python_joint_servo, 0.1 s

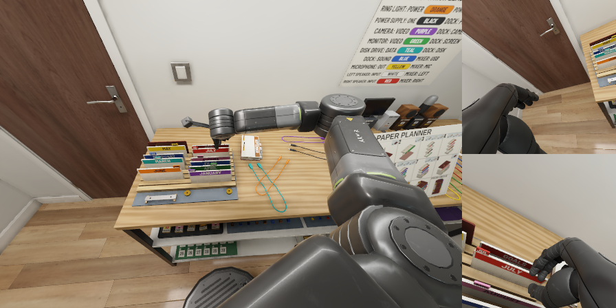R joints 92 50 -95 114 -134 87 -77, 513 -231 158, 13 5 -99, 83 -55 8, 9, tips 15 35 125, 24 59 125, 6 59 126, -10 40 66, -22 39 60. L joints 32 119 19 117 121 -86 33, 272 342 476, 0 0 -100, -100 0 0, 96, tips 15 12 123, 21 -106 124, 4 -106 125, -13 -107 122, -28 -104 102. Torso joints 308. Base. Head -30 44. Camera 76 -40 582, 61 -36 -71, -50 -87 2
right.servo_j([1.600, 0.868, -1.661, 1.996, -2.346, 1.515, -1.340])
right.gripper.move(0.009)
right.move_thumb(0.015, 0.035, 0.125)
right.move_index(0.024, 0.059, 0.125)
right.move_middle(0.006, 0.059, 0.126)
right.move_ring(-0.010, 0.040, 0.066)
right.move_little(-0.022, 0.039, 0.060)
left.servo_j([0.555, 2.082, 0.339, 2.045, 2.108, -1.506, 0.573])
left.gripper.move(0.096)
left.move_thumb(0.015, 0.012, 0.123)
left.move_index(0.021, -0.106, 0.124)
left.move_middle(0.004, -0.106, 0.125)
left.move_ring(-0.013, -0.107, 0.122)
left.move_little(-0.028, -0.104, 0.102)
torso.move(0.308)
base.move(0.000, 0.000, 0.000)
head.move(-0.519, 0.766)

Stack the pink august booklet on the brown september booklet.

right.servo_j([1.572, 0.779, -1.728, 2.010, -2.477, 1.545, -1.350])
right.move_index(0.024, 0.058, 0.125)
right.move_little(-0.021, 0.039, 0.060)
